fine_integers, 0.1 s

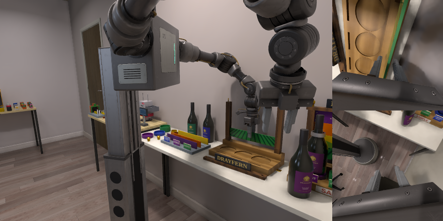R 506 -292 391, -4 34 -94, 99 10 0, 40. L 505 439 136, 1 0 -100, 53 85 1, 31. Base. Camera 404 -851 542, -32 93 -19, 95 32 -4
50597,-29219,39098,-19186,-21269,-3365,4037,50501,43871,13620,8604,30176,83,3112,0,0,0

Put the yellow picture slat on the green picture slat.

50602,-29221,39088,-19186,-21269,-3367,4037,50518,43871,14004,8585,30189,88,3112,-3,0,0
